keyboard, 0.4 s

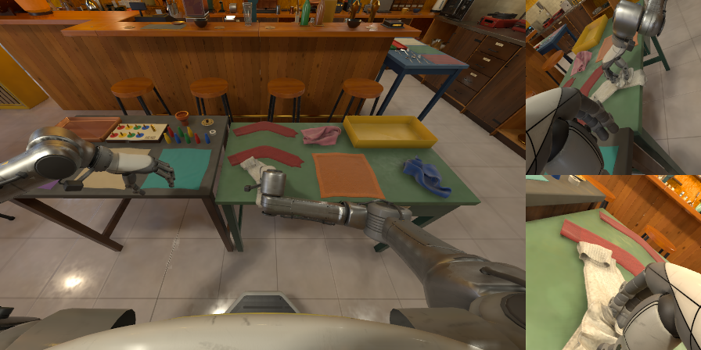R 11 630 469, 0 99 12, -6 -12 99, 26, tips 15 30 134, 25 72 135, 7 72 135, -12 73 131. L -341 457 329, 0 100 0, -87 0 -50, 69, tips 12 -8 134, 25 -94 135, 7 -93 135, -11 -94 131. Base. Head 0 50. Camera 1456, 0 77 64, 100 0 0

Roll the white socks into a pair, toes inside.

R> r2 s5 k1 z9 thumb -1 -3 0 index 0 2 0 middle 0 3 0 ring 1 3 0
